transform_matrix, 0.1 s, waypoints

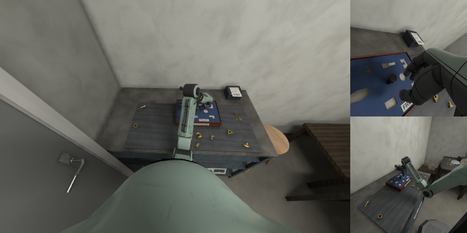R 641 -198 933, 2 -4 -100, 52 -85 4, 37, tips 20 28 149, 31 84 150, 8 85 149, -13 49 79. Base. Camera 104 -2 1544, 60 -2 -80, -3 -100 0
matrix: 0.852 0.524 0.016 0.641 0.524 -0.851 -0.042 -0.198 -0.008 0.044 -0.999 0.933; gripper: 0.037; thumb: 0.020 0.028 0.149; index: 0.031 0.084 0.150; middle: 0.008 0.085 0.149; ring: -0.013 0.049 0.079
base: 0.000 0.000 0.000

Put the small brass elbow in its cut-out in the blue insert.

matrix: 0.827 0.562 0.011 0.629 0.562 -0.826 -0.034 -0.203 -0.010 0.034 -0.999 0.934; thumb: 0.020 0.027 0.149
base: 0.000 0.000 0.001
